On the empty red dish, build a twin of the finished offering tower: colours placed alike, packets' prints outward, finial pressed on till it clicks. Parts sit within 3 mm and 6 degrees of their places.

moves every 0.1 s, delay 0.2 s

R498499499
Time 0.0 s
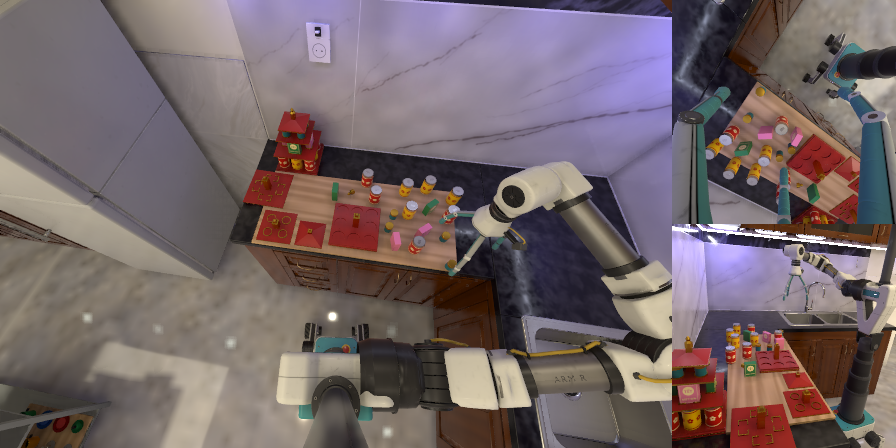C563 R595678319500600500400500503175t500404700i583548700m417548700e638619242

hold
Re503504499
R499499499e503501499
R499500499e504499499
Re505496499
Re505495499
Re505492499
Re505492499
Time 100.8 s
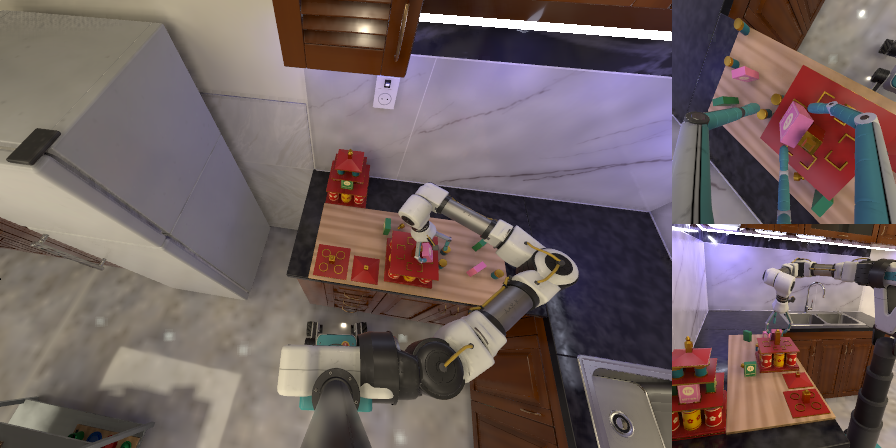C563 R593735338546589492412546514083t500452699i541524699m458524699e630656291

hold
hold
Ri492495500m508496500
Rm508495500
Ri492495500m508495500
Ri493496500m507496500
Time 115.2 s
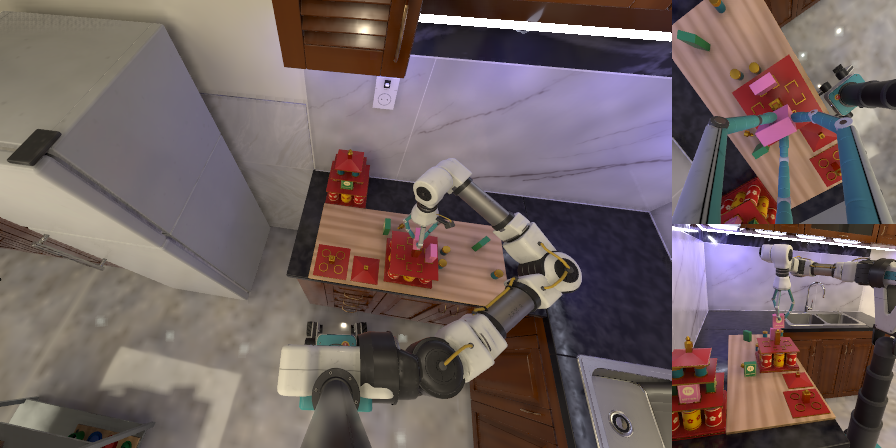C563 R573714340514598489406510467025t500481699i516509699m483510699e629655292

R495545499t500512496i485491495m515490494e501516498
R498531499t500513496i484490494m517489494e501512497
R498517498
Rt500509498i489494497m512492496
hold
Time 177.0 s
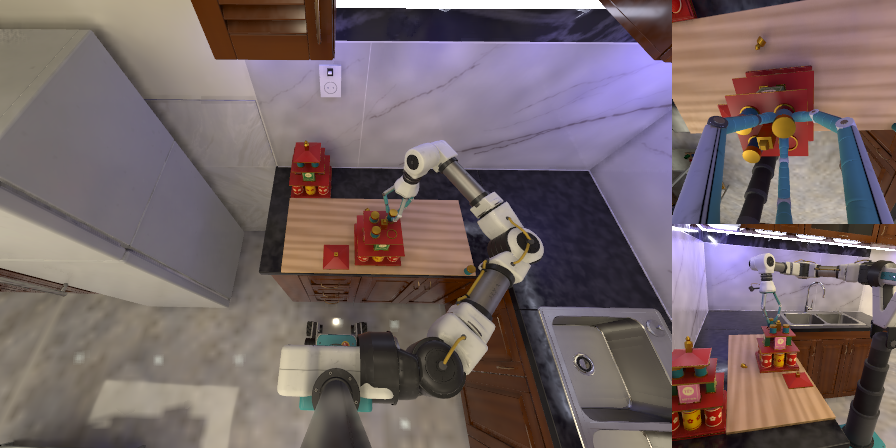C563 R557722372489599490580503441029t500480699i517510699m481511699e617658307

R499503499501500499500
R500501500502500498500
R498501498505500496500
R496501496507500493500
R494501494508500492500
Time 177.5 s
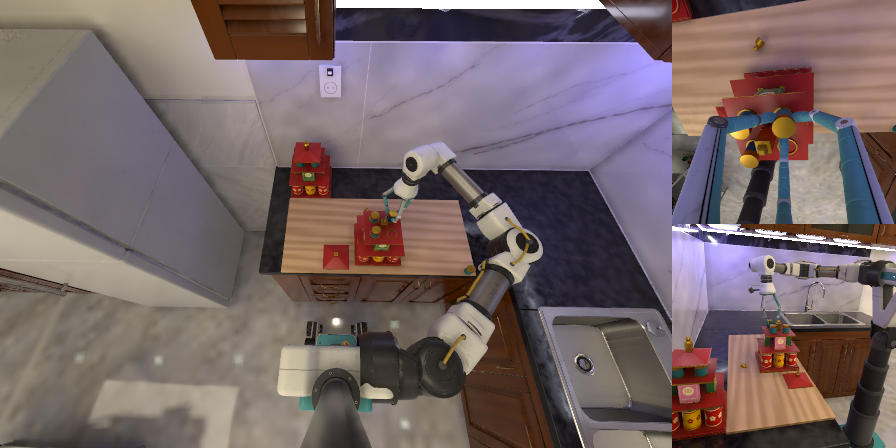C563 R557724372490599491581503441029t500480699i517510699m481511699e617659307

R494501494508500492500
R495501496
R497500497503500497500
hold
R499499499
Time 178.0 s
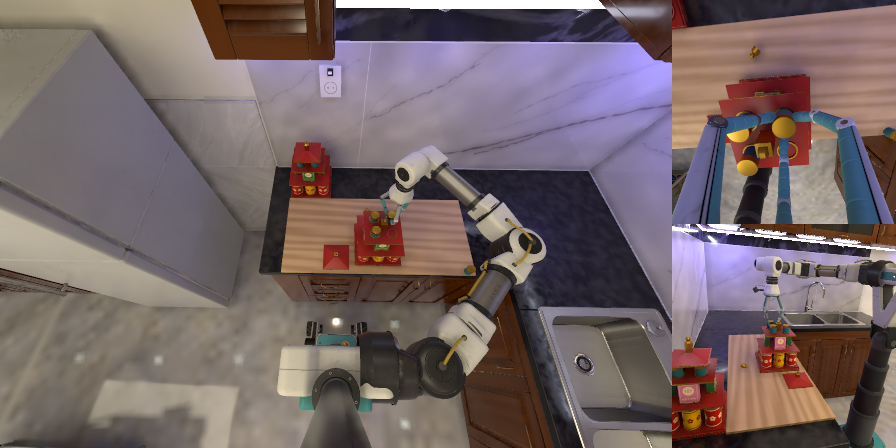C563 R556725371499600500581501441029t500480699i517510699m481511699e618657306

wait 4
R499500498
hold
hold
hold
Rt500505499i494496498m507497498
R499499499t500501500i500500501m500500501
R499498499t500499500i501501500m499500500
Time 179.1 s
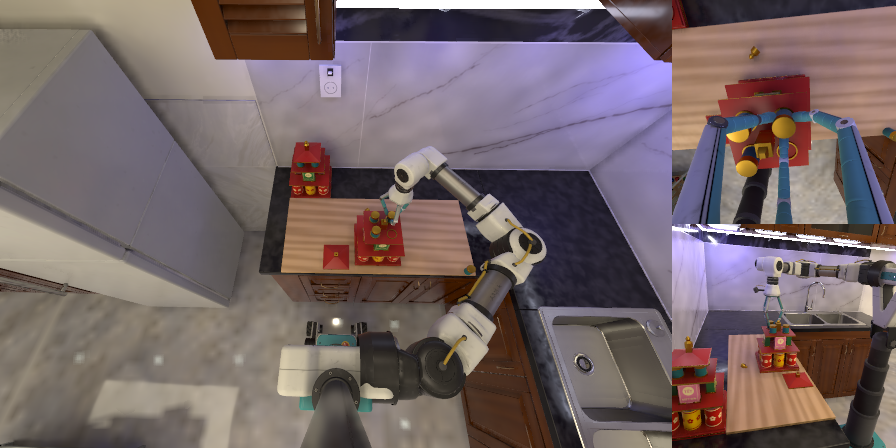C563 R556725371500600501581501441029t500480699i517510699m481511699e618657306

Rt500498500i501501500m498501500
R499496499t500498499i501501499m498501499
R499493499t500497500i502501500m498501500
R499483499t500492500i508504500m493504500
R500474498t500491500i509505500m493504500
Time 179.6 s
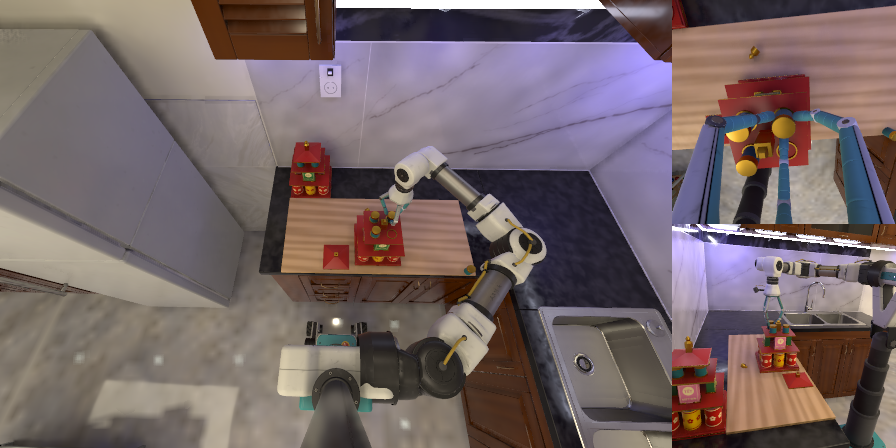C563 R556725371500600501581501441034t500477699i519512699m478512699e618657306

R505471495t500493500
R514475491
R531484484
R547491478
R561498472
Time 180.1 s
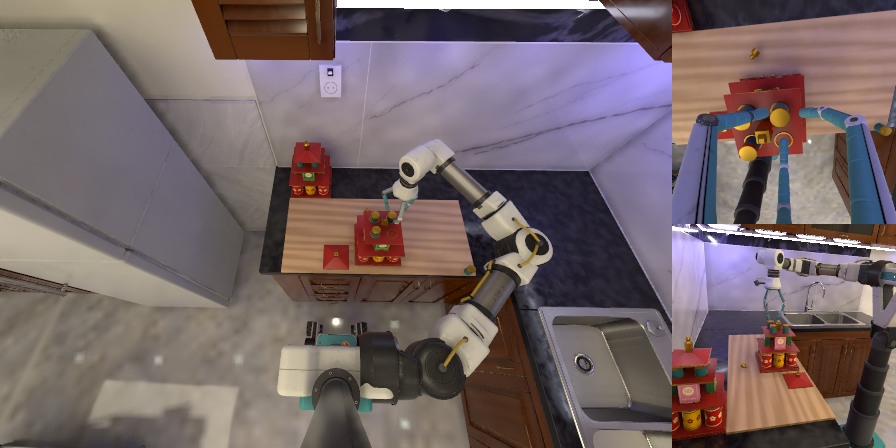C563 R559716370500600501581501441053t500467699i528517700m471517699e619654305

R568503468
R571507466
R571510466
R570513466
R569515467
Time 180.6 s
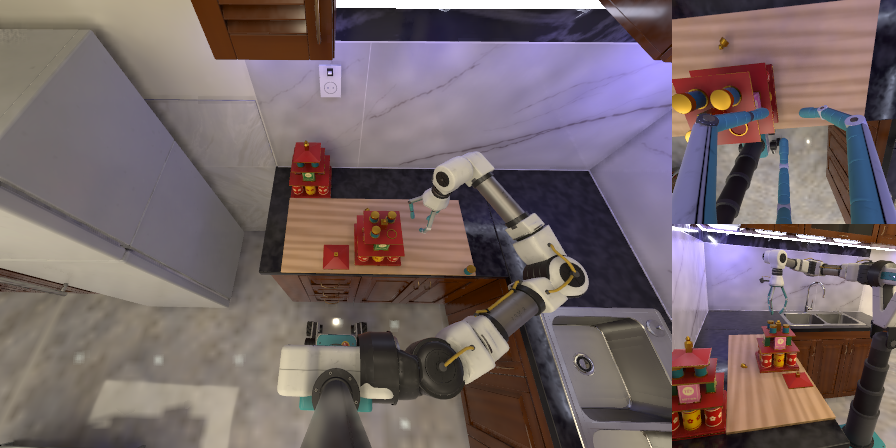C563 R584717359499600501581501441054t500467699i529517700m471517699e632655287

R568519468
R568522468499499499500
R567527469
R565531469
R562537470
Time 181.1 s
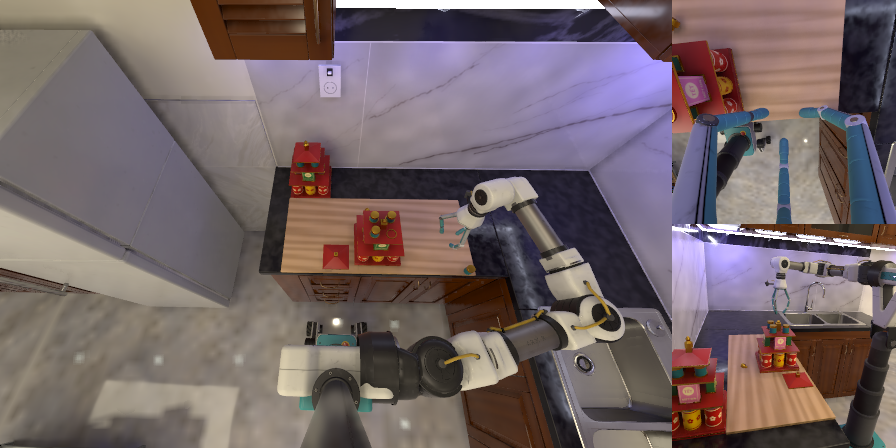C563 R612725346499600501581501441054t500467699i529517700m471517699e641656264

R559542472
R554549475
R547556478
R537561482
R527562486
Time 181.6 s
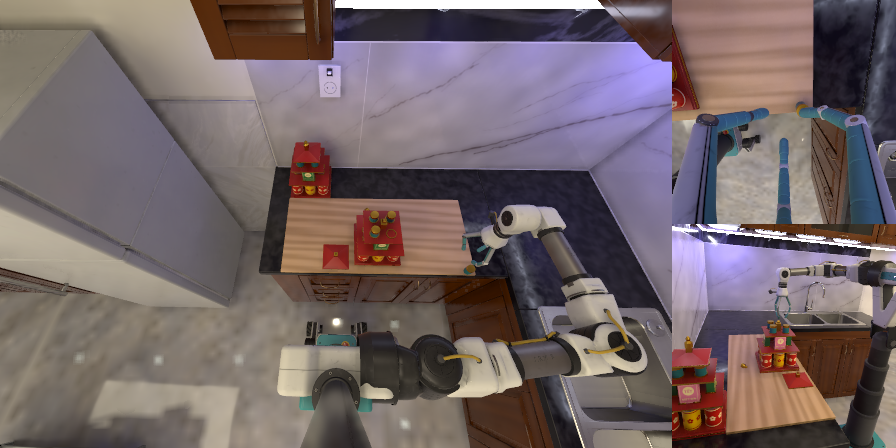C563 R637742335499600500581500442054t500467699i529517700m471517699e644656248

R516552491
R508540495
R502523497
hold
hold
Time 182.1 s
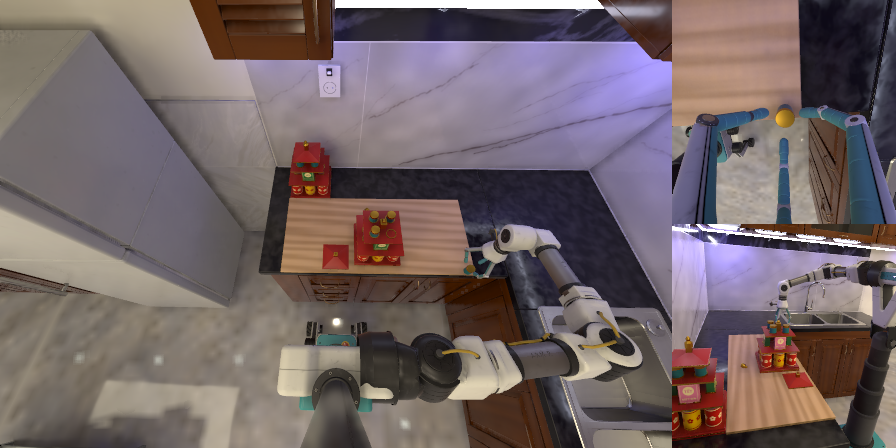C563 R646764331500600500581500442054t500467699i529517700m471517699e643658247

R498499499
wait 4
R498498500
hold
hold
R499504497t500505500i496497500m504498500
R499511496
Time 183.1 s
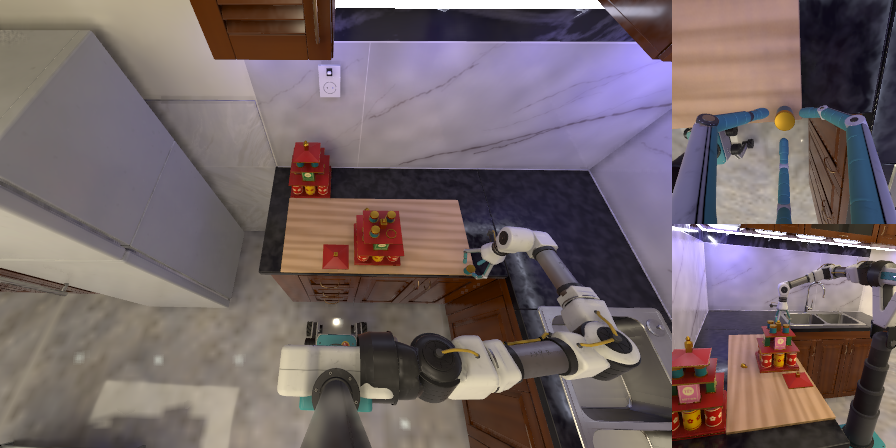C563 R646766331500600500581500442054t500467699i529517700m471517699e643658248

R499516495t500504500i496497500m504498500
R499516497t500504500i496498500m504498500
R499512498t500504500i496498500m504498500
R499508499t500504500i496498500m504498500
Rt500504500i496498500m504498500
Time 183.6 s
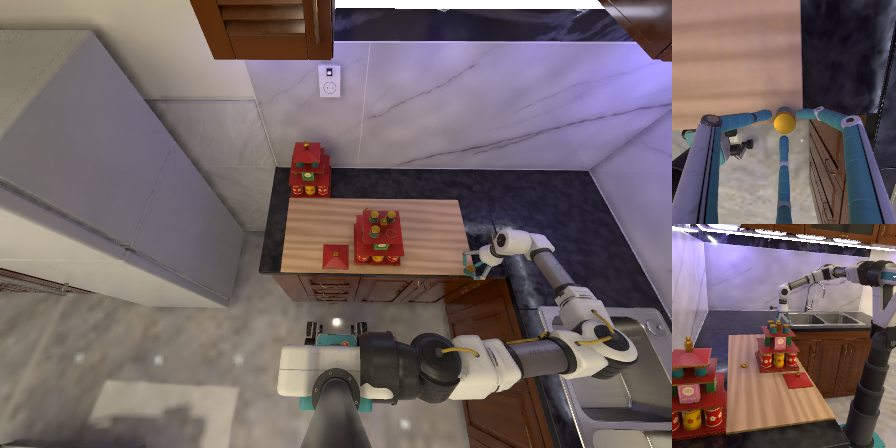C563 R646770330500600500581500442042t500473699i524513699m476514699e643659249

Rt500504500i496498500m504498500
R498499499t500504500i496497500m504498500
Rt500501500i498499500m501499500
Rt500505498i492495497m507495497
R498497499t500510496i485491494m514491495
R497485499500499500500t500513496i482490493m517490494
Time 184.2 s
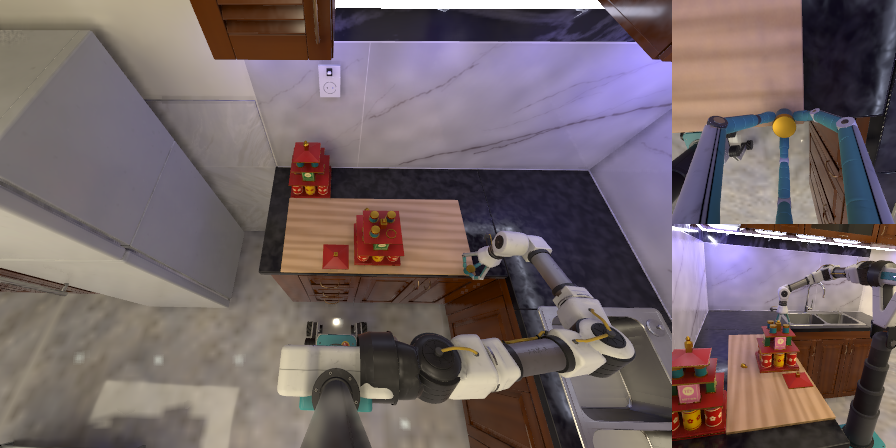C563 R646772330500600500581500442031t500479700i519511700m481512700e643660249

R494470500501497500500
R483454503501491501500m517491494
R468445506502485501500
R454444510502479502500
R445447512502475501500
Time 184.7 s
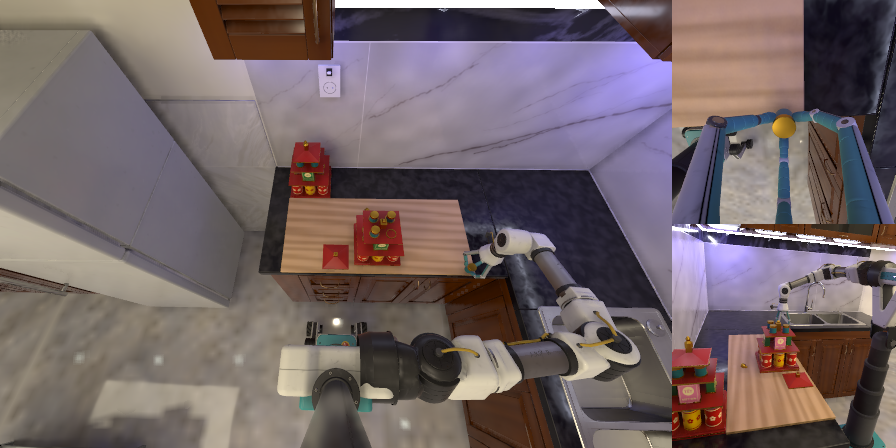C563 R645765331500600501583501444028t500480698i518510699m481511699e643658247

R439452513502472502500
R436456514503470502500
R435459515503469502500
R434461515504468501500
R433464515504467501500
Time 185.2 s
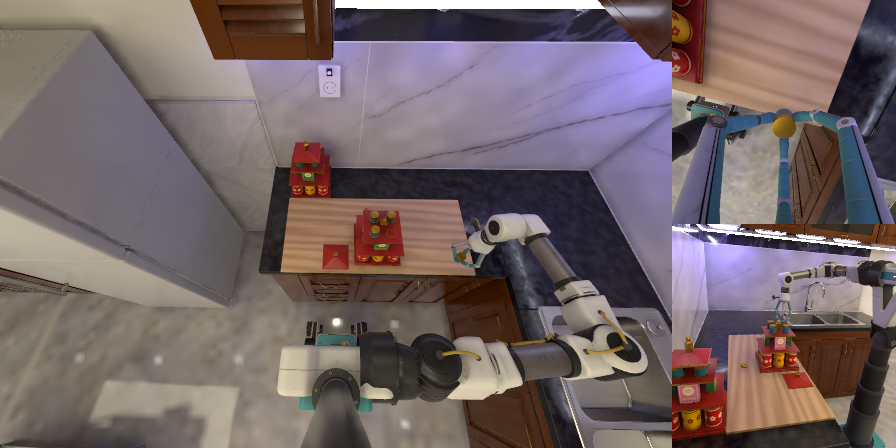C563 R624745336497600504597504476028t500480698i518510699m481511699e644656247

R433465515504467501500
R432467515504468501500
R431468515504469500500
R430469515505470500500e490491542
R429470516505471500500e487487545
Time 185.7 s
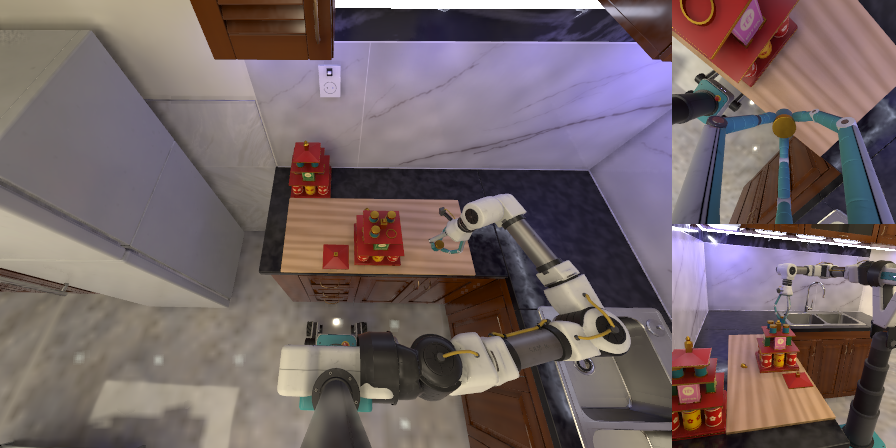C563 R597730343493599507598505521028t500480698i518510699m481511699e642658258

R428471516505473500500e484486547
R429474515504476500500e480491550
R437480513503481500500e480495544
R449488511502487500500e482497536
R468502506e490503519
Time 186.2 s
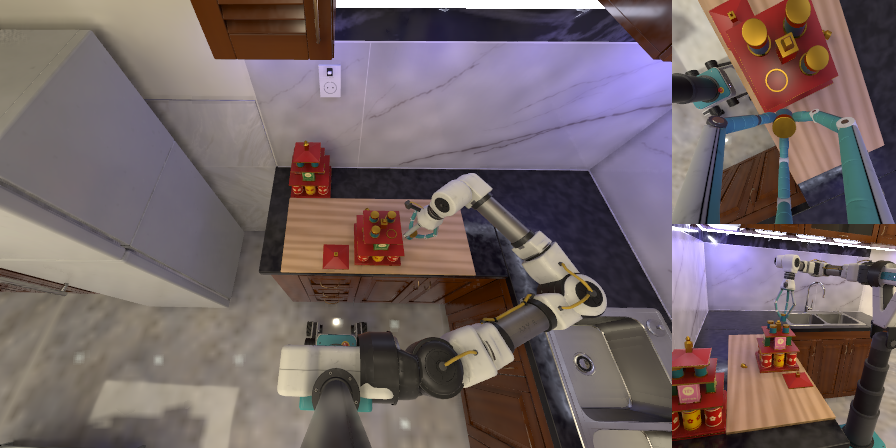C563 R569719350490599511582502558028t500480698i518510699m481511699e636655278

R484513502501497501500
R495514500
R498509499
hold
hold
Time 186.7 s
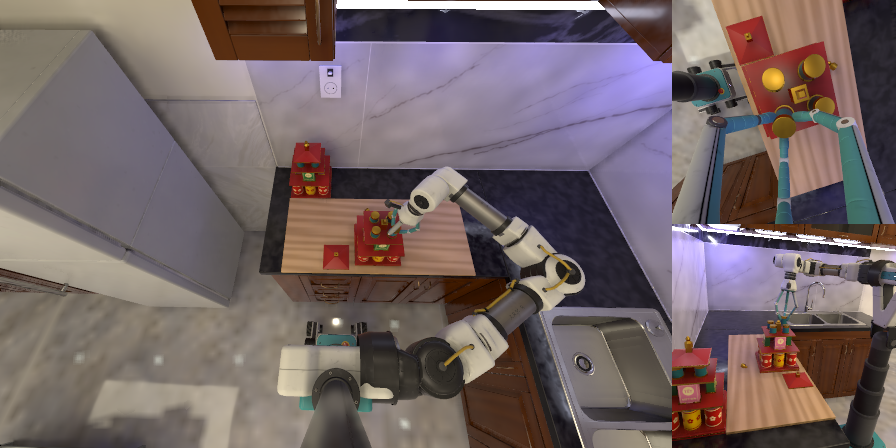C563 R556720353489599511574501567028t500480698i518510699m481511699e632656288

hold
hold
R499502500500500499500
R499505501501500498500
R499508501
R499509500500501498500m518491494
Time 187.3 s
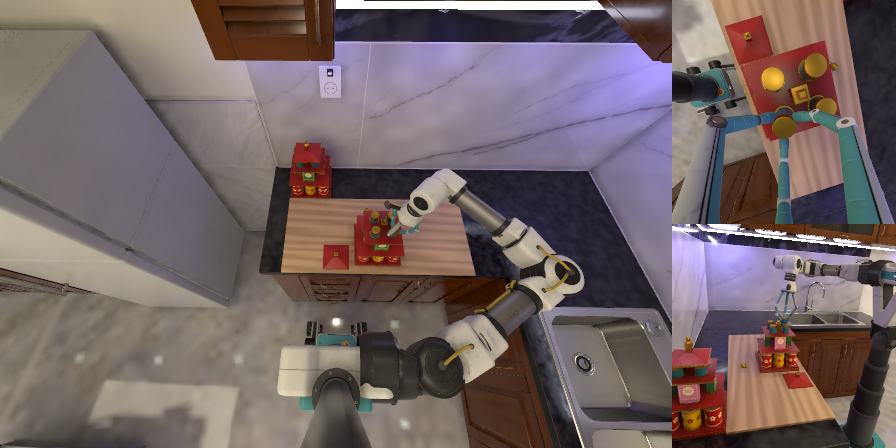C563 R556721353489599511574501567028t500480698i518510699m481511699e632656288

R499507499
R499504498498500498500
R498502500496500495500
R496501502493500493500
R494502504492500491500
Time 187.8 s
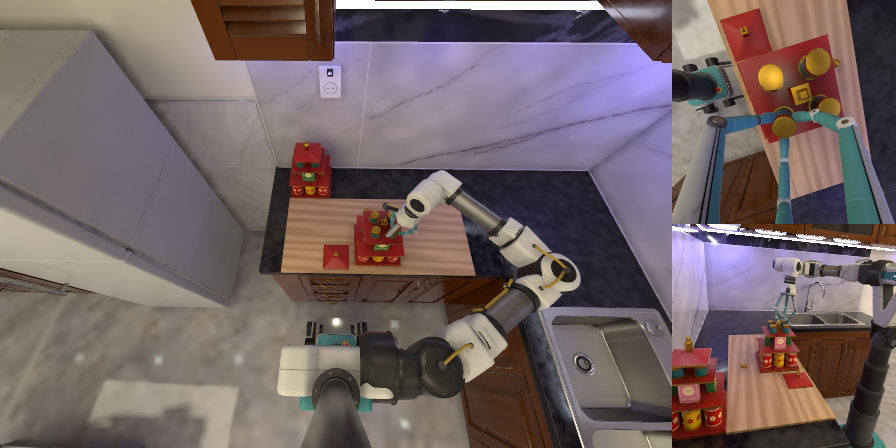C563 R556725353491599511574499567028t500480698i518510699m482511699e631657289

R494502504492500492500
R495502502
R497500500497500497500
hold
hold
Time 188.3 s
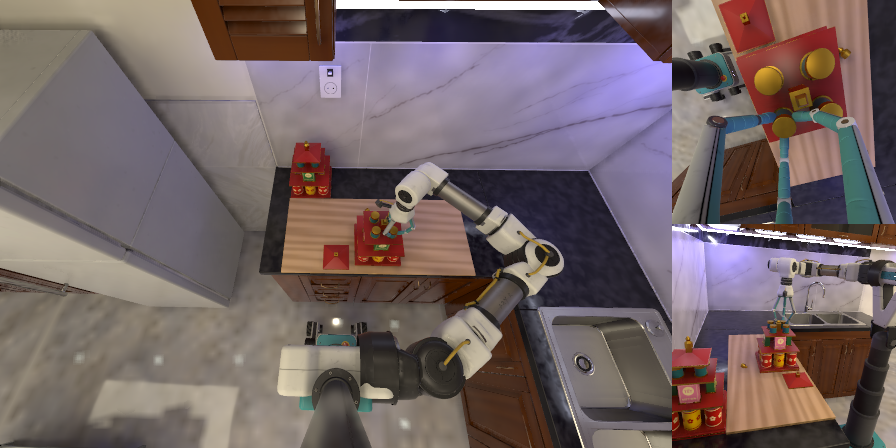C563 R555726354501600501574499567028t500480698i518510699m482511699e625657298

hold
Rt500508498i487494496m513493496
R499499499t500503500i495498499m505497499
R499498499t500499500i501500500m499500500
Rt500499500i501500500m499501500
R499496499t500498500i501501500m499501500
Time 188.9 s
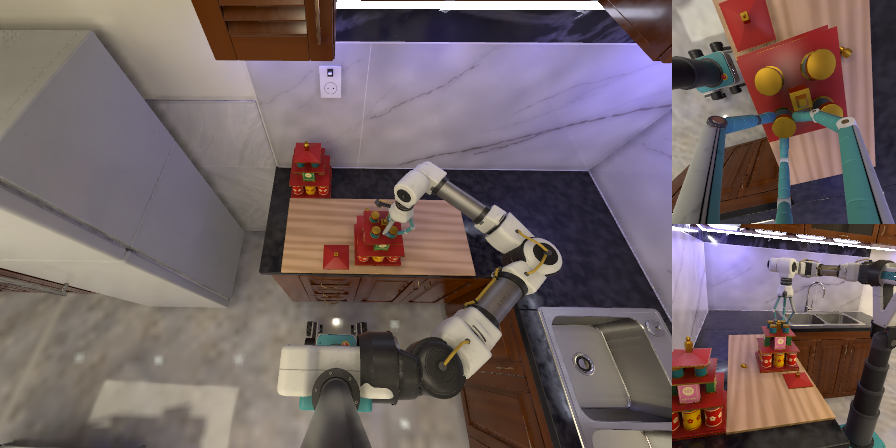C563 R555726354501600500574499567030t500479699i518511699m481511699e624657299

R499493499t500498500i502501500m498501500
R499482499t500496500i504503500m496502500
R498472499t500496500i504502500
R496464498500501500500t500496500
R492464498500502500500
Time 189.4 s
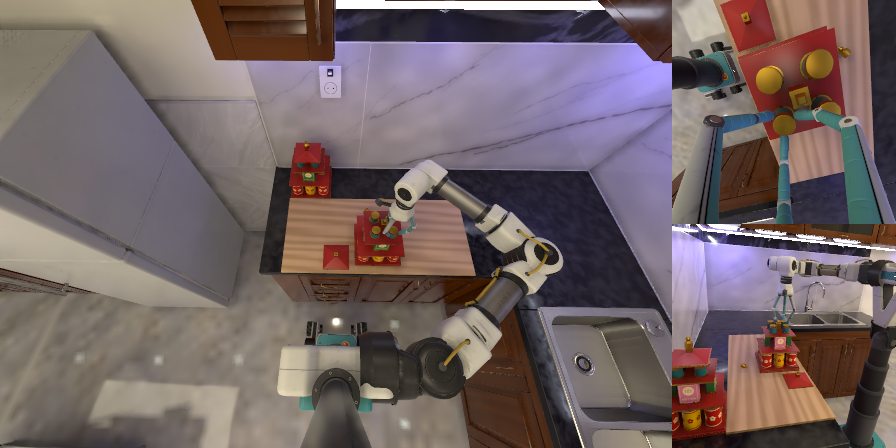C563 R555723354501600500574499567039t500475699i522513699m477514699e624656299

R479472496500505500500
R463482495500508500500e483491519
R444494493500511500500t500500501e473493529
R432504492500515500500e465497535
R427514491500518500500
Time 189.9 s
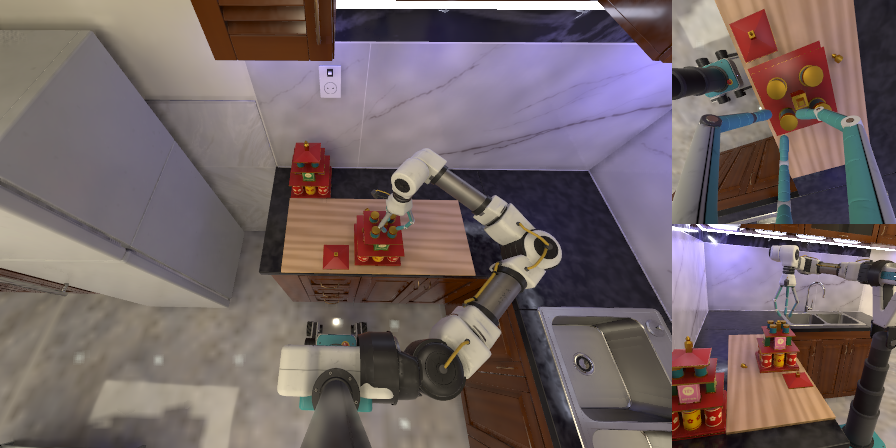C563 R548712353501600500578499562043t500472699i524514699m476514699e621651303

R427522491500520500500
R431531490500521500500
R435538491501521501500
R442547491501522501500
R449554493501521501500
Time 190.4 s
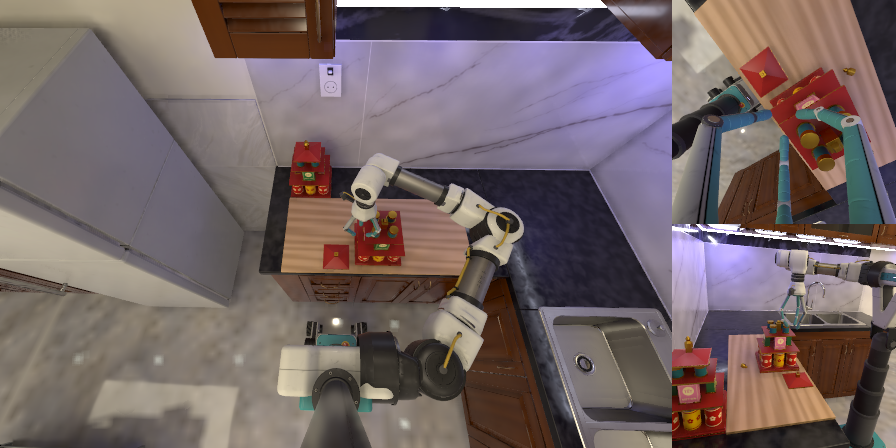C563 R521718350502600500591499540043t500472700i524514699m476514699e604651318

R459563494500521501500
R468567495500520501500
R478570496501518501500
R486567497501516501500
R493556497501512501500
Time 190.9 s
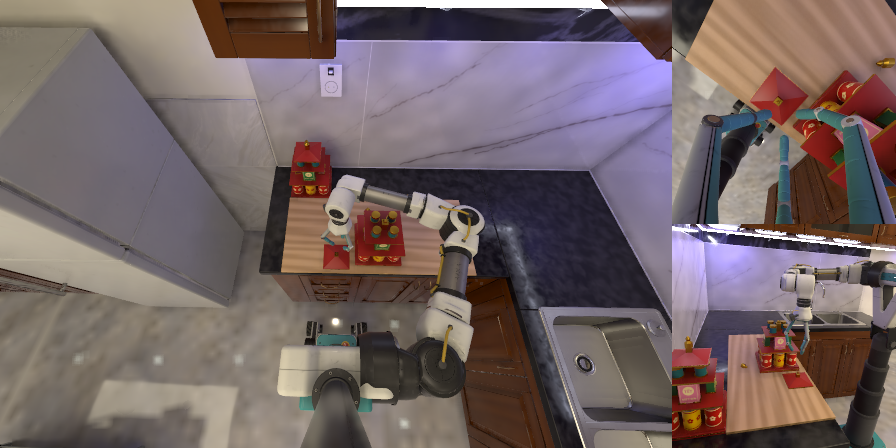C563 R503742348501600499599499512043t500472700i524514699m476514699e589663327

R497542498501508501500
R499524498
R499511499501502500500
R499503499
hold
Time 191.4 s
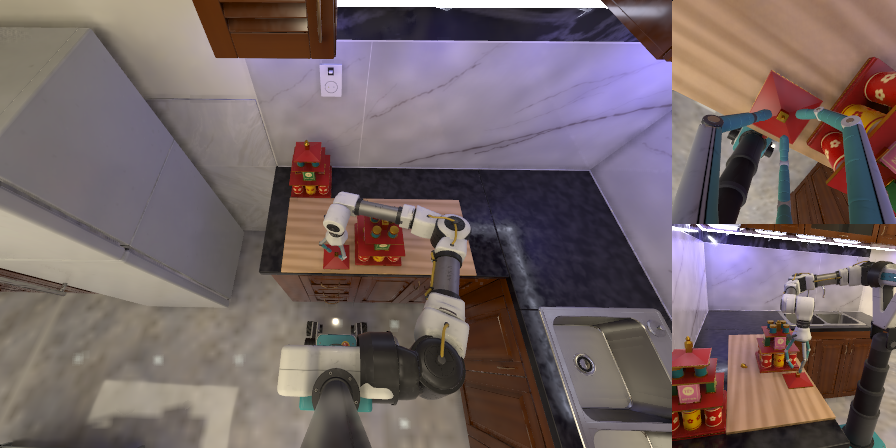C563 R500762347500600500600500498043t500472700i524514699m476514699e585675326

hold
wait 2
R499507498499499500500t500504500i498499500m502498500
R499514497t500506500i496498500m504497500
R500519496t500506500i496498500
R499518497500500501500t500506500i496498500m504498500
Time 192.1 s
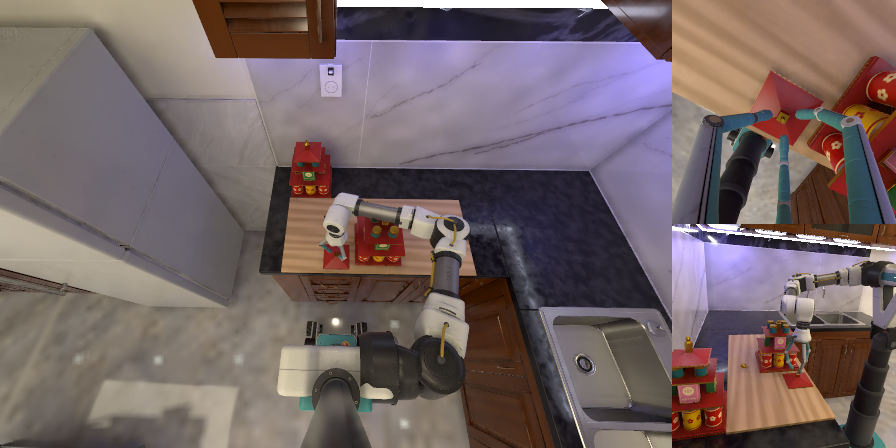C563 R501763347500600500600500498040t500474700i523513699m477513699e585675326

R499514498t500506500i496498500m504498500
R499510499t500506500i496498500m504498500
Rt500506500i496498500m504498500
R499502499t500506500i496497500m504498500
Rt500501499i496497500m504498500
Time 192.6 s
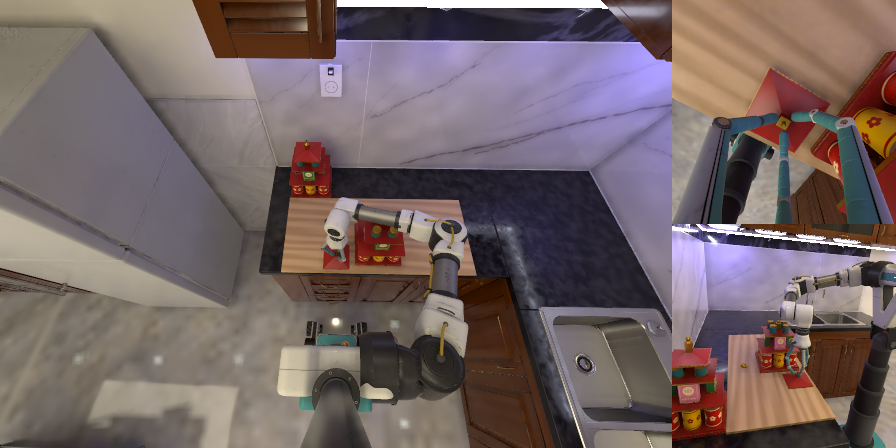C563 R501770347499600500600501498023t500484700i517510699m484510699e585679325

Ri499500500m504498500
Rt500505499i497499499m502499499
Rt500510498i491495497m508495497
Rt500512497i488494496m511494496
R499498499t500508497i488494496m512494496
R499488499i488494496
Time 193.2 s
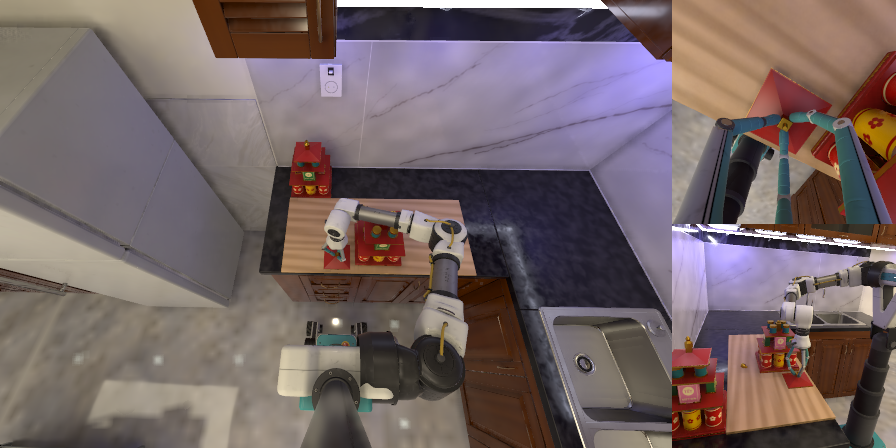C563 R501770347499600500600501498015t500489699i514508700m487507699e585680325

R499475499
R499457500i487495495m512496496
R499443499
R499432499t500506498i485495495m514495495
R499425499t500508497i484494494m516494494e504460505
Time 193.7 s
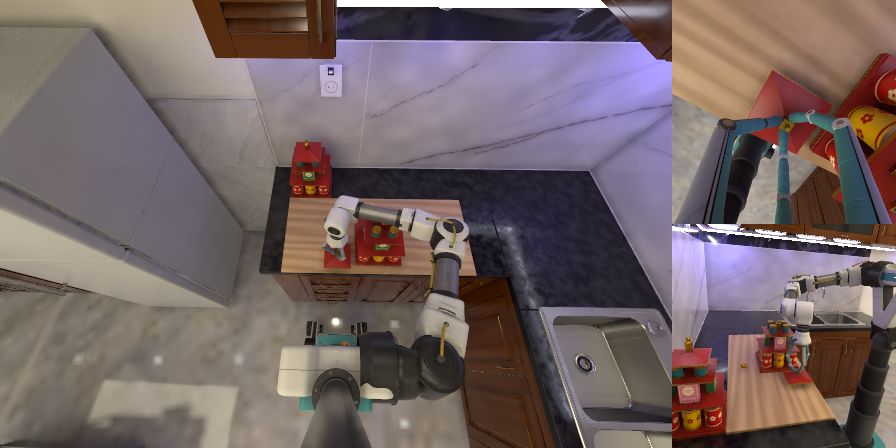C563 R501764347499600500600501498012t500492698i514507699m487507699e586677325

R500423499t500509497i482493493m517494493
R502422500
R509424502t500508497i482494493
R518426505m517495494
R531433509
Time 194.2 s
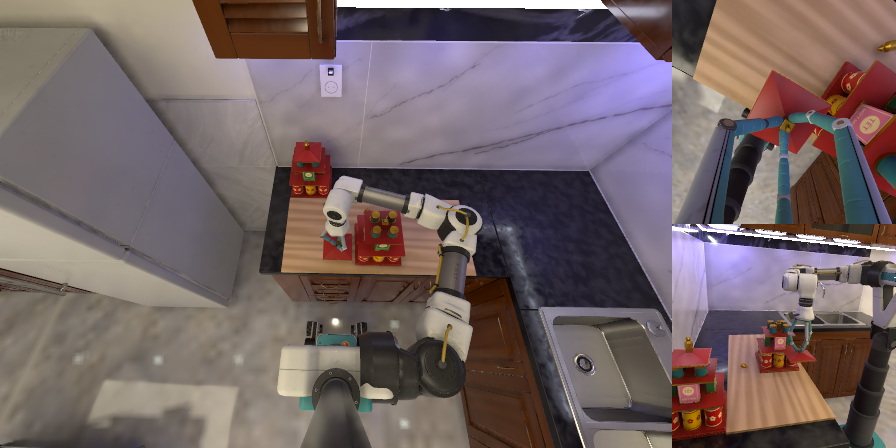C563 R501736347499600500600501498012t500492698i513507699m488507699e588662327

R542440513i483495494m516496495
R553450517
R559459519
R565470521i482495494m518495494
R567479522
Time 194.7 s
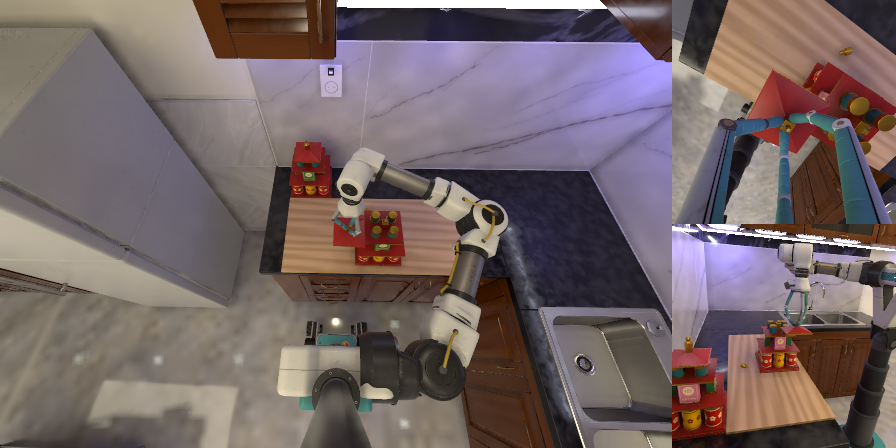C563 R514709351499600500600501498012t500493698i513508699m487508699e597649323

R565491521t500506498m517496494
R558501518
R543509513
R528513508
R513511504t500505499
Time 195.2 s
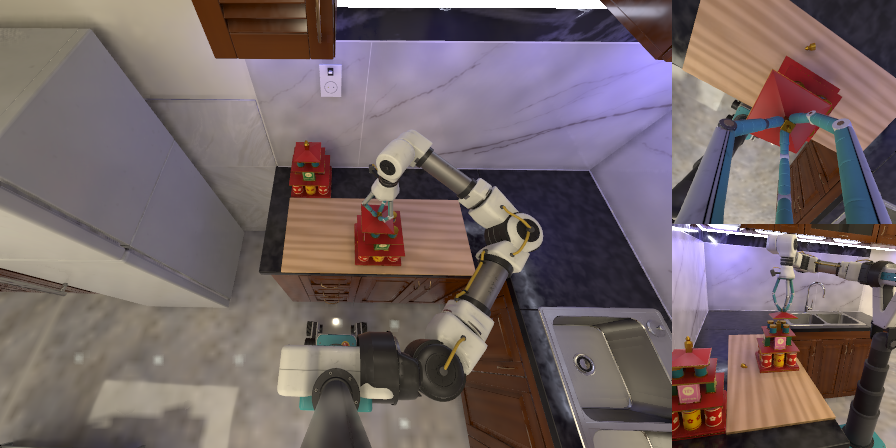C563 R540702360499600499600501498012t500493698i513508699m488508699e612648312

Rm518496494
hold
Ri481495493
hold
Rt500504498i481496493
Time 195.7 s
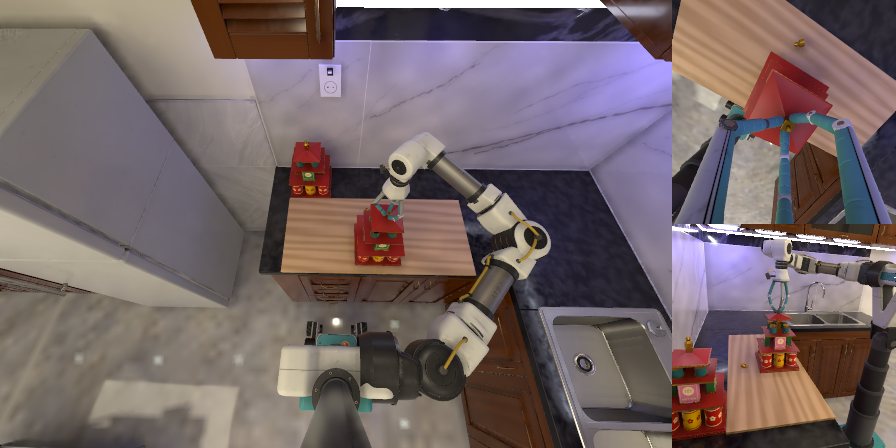C563 R547706363499600500600501498012t500493698i513508699m488508699e615650308

R497500498501500498500m518497494
R494503497501501495500
R493506497502501494500e494495505
R493506497
R496506498
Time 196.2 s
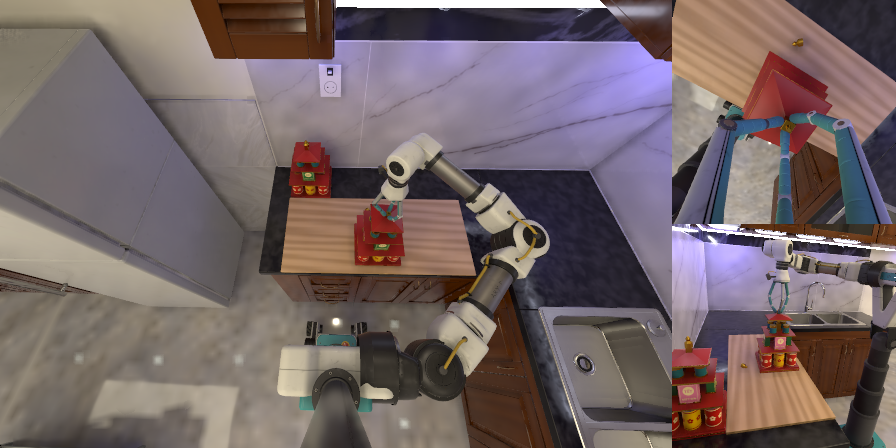C563 R547707362502600500600498497012t500493698i513509699m488509699e615649309

R499506498
R500507498
R499508499
R498508499
R498507499m518496494
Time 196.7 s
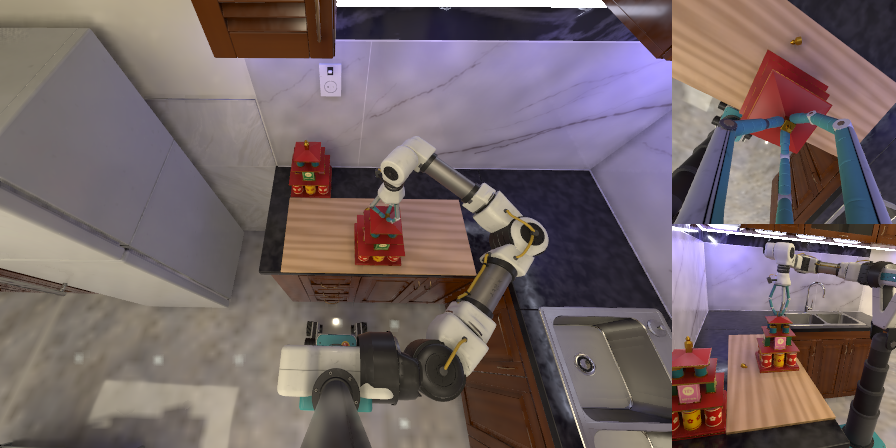C563 R546710362505600501600495497012t500493698i513509699m488509699e614648310

Rt500503499i481495493
hold
hold
Rt500503499i486496495m513497495
Rt500501500i495499499m505499499
Rt500499500i501500500m499500500
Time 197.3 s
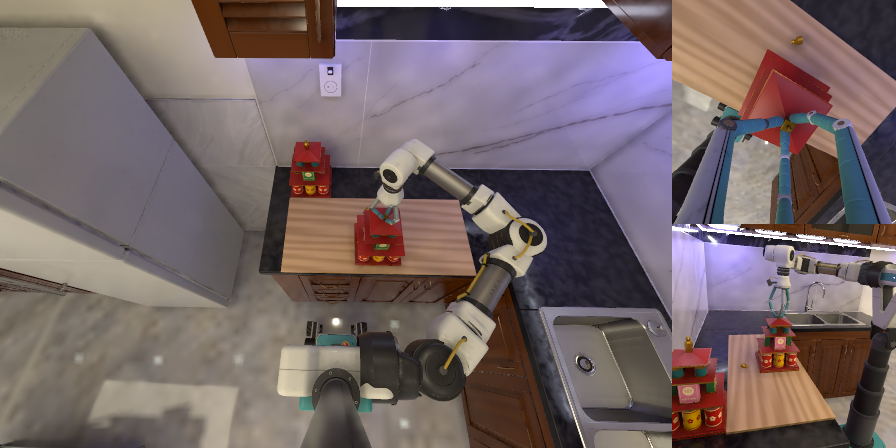C563 R546712362505600501600495497012t500493698i513509699m488509699e614650310

R499498499t500499500i501501500m499501500
Rt500498500i501501500m499501500
Rt500497500i501502500m498502500
R499496499t500492500i504503500m495503500
R499492498t500485501i509505500m490505500
R499482498t500482501i512506500m487506500
R498474499500499500500t500487501i508504500m492504500
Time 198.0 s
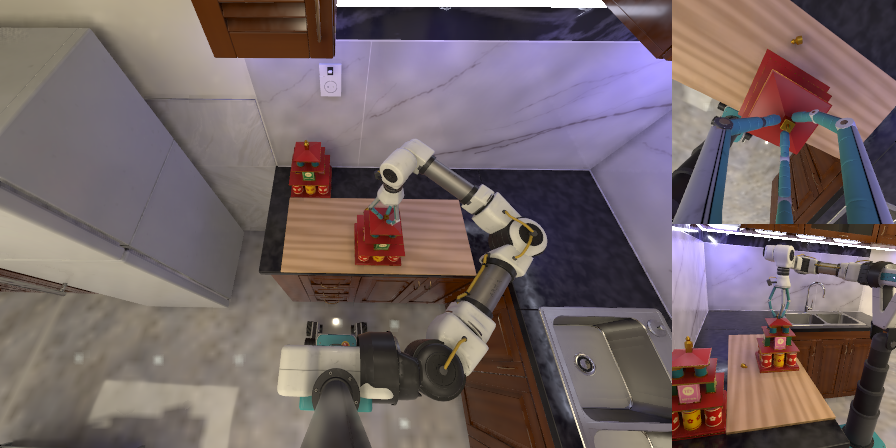C563 R546711362505600501600495497025t500485698i518512700m482512699e614650310

R497471505500498500500i503501500m497501500
R495475513499495500500
R492485529499492500500
R489498544500488499500
R487513555500484499500
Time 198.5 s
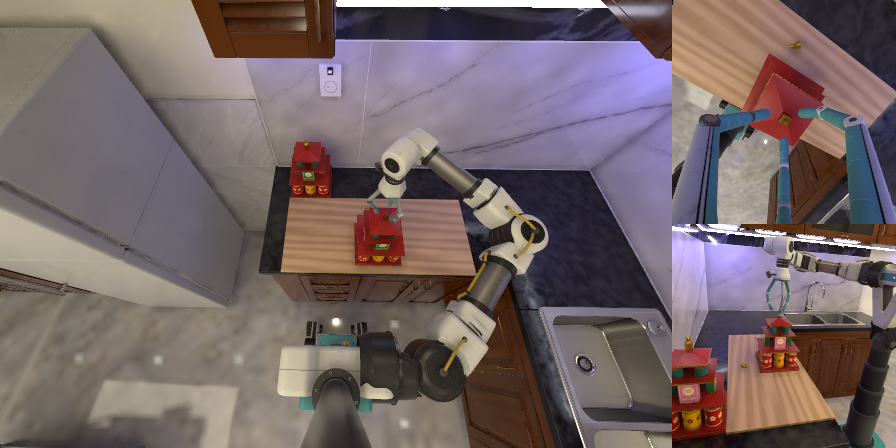C563 R545702365504600501600496500050t500469700i528516700m473516699e612646311

R485525559500481499500
R486537556501479500500
R487546552501477500500
R490554544502477500500
R491560538501476500500
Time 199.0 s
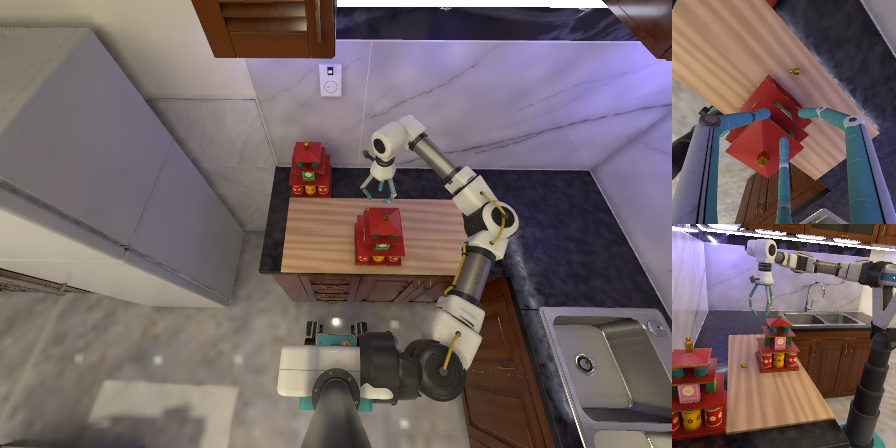C563 R541710386505600501597495524050t500469700i528516700m473516699e599648321

R492565531501477500500
R493568526501478499500
R495571520502480499500
R496572515502482499500
R497572510502487500500
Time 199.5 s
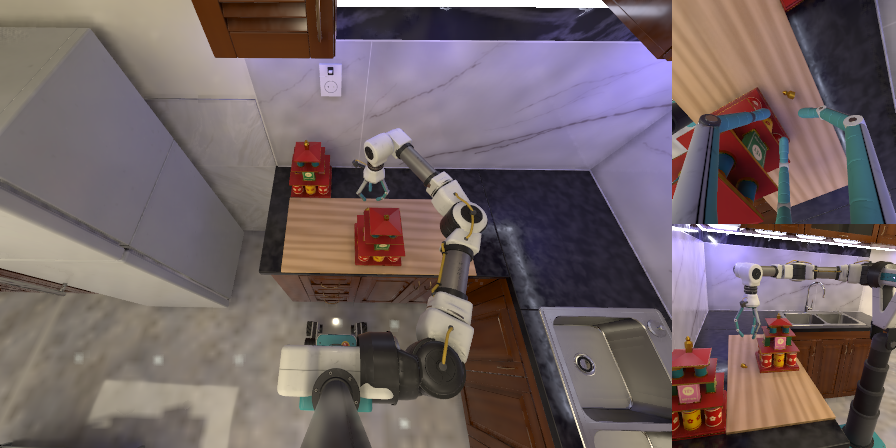C563 R538736401504600502584496553050t500469700i528516700m473516699e588658327

R497568506501492500500
R499556503501496500500
R499541501
R499523499
R499510499
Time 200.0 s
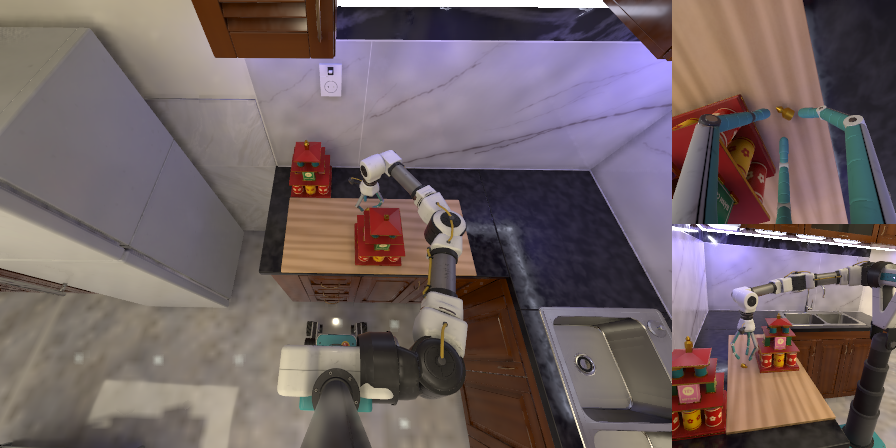C563 R537763405504600503575495565050t500469700i528516700m473516699e580672328

hold
R499499499
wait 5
R499499498
hold
hold
hold
R500506499500501500500
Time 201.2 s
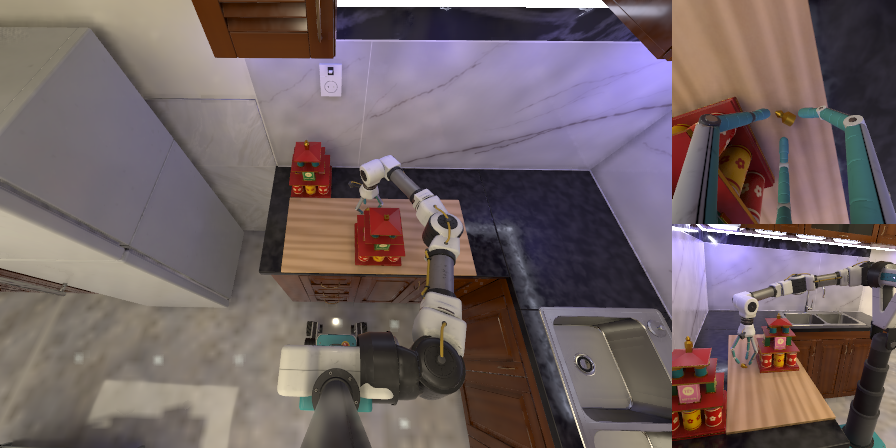C563 R537768405504600504575494566050t500469700i528516700m473516699e580675328

R500512499
R500517499
R499516499
R499513499
R499509499
